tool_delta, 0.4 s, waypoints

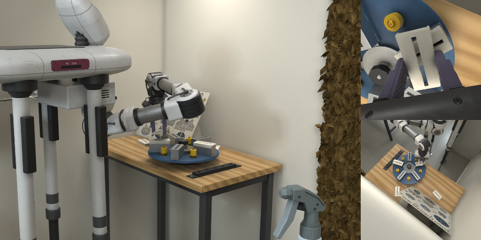R -86 462 2041, 8 100 -2, -95 8 30, 40. Base. Camera 595, 0 20 98, 100 -1 0

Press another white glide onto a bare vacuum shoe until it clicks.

R556414513500500499490 B500500500
